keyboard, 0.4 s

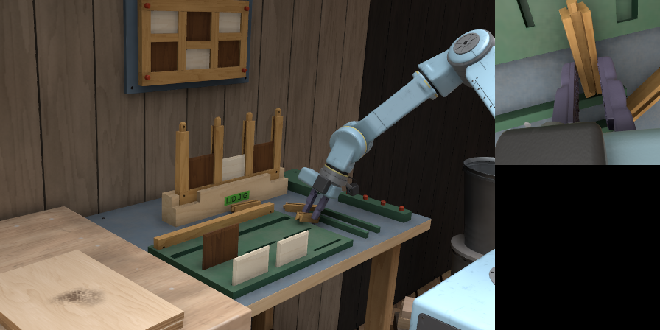R 184 492 1313, -39 92 -7, -70 -25 67, 18. Base. Camera 511, 1 28 96, 100 -5 0

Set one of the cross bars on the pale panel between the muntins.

> d6 r20 w2 x17
